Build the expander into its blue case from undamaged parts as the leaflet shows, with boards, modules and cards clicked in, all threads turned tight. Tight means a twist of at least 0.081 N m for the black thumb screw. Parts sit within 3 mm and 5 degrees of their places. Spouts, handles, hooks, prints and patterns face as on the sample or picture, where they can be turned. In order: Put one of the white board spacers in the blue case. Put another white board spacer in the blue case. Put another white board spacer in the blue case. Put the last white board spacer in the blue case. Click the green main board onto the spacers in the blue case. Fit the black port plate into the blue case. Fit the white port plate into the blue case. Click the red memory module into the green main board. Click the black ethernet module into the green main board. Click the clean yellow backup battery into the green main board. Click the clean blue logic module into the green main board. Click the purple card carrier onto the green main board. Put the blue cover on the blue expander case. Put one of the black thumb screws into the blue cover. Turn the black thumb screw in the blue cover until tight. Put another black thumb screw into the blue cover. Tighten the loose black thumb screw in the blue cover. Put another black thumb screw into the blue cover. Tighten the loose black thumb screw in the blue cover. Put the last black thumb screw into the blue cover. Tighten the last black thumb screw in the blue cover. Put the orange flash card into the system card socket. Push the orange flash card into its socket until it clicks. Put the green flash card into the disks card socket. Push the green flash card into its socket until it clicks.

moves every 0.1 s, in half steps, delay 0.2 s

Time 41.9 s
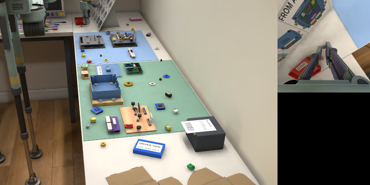C529 R414684855500600500451500413011e351636793

R502406499
R502432499
R501464502
R498488501
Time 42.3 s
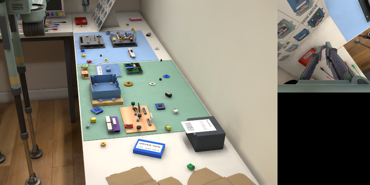C529 R415664855500600500451500413011e356626791

hold
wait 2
B500497500
B500493500
B500489500
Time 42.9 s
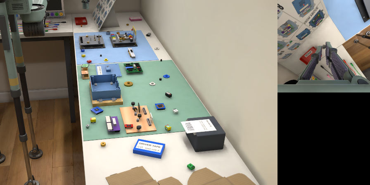C529 R414662855500600500451500413011e356625790

B500484500
B500480500
B499475499
B499472499
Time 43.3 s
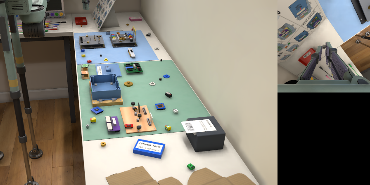C529 R415663850500600500451500413011e357625784

B499468500
B500465500
B500463499
B499460499
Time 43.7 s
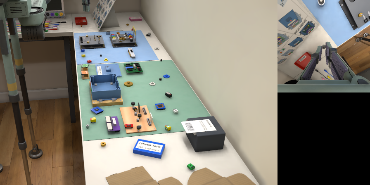C529 R418662835500600500451500413011e360625770

B499459499
B499457500
B500458500
B500457499
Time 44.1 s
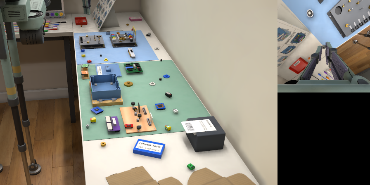C529 R421662819500600500451500413011e363625753

B499457499
B499457499
B499460500
B500462500
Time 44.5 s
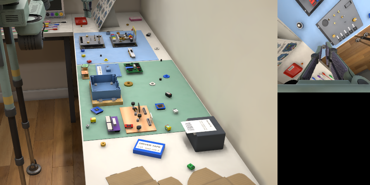C529 R425662798500600500451500413011e367625734

B500463500
B499466499
B499470499
B500474500
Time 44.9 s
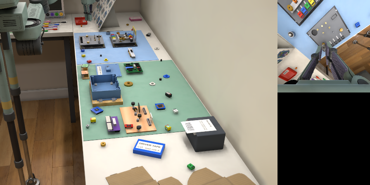C529 R428662784500600500451500413011e370625718

B500477500
B500481499
R500500500 B499486499
B500491500
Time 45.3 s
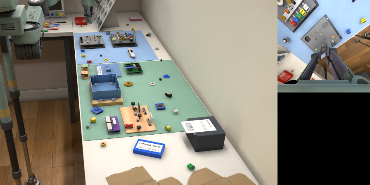C529 R430662772500600500451500413011e372625708

B500496500
hold
hold
hold
